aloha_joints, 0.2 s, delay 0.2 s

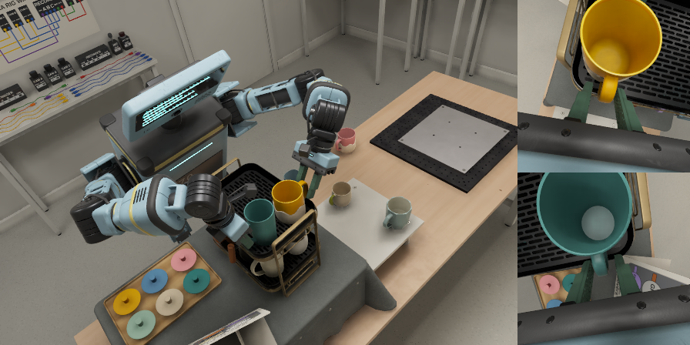R joints 142 20 -98 62 -56 95 -46, 564 -106 485, 0 26 -97, 100 2 1, 31. L joints 135 30 -89 71 -54 86 -42, 562 110 475, 1 -51 -86, -100 -3 0, 32. Torso joints 447. Base. Camera 1087 -344 1237, -61 38 -69, 65 74 -16
[2.351, 0.529, -1.554, 1.242, -0.937, 1.497, -0.739, 0.29, 2.475, 0.353, -1.703, 1.082, -0.969, 1.663, -0.804, 0.29, 0.447, 0.000, 0.000, 0.000]

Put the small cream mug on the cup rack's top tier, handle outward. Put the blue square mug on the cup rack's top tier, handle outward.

[2.392, 0.567, -1.536, 1.198, -0.926, 1.573, -0.749, 0.29, 2.514, 0.374, -1.687, 1.018, -0.962, 1.748, -0.853, 0.29, 0.447, 0.000, 0.000, 0.000]
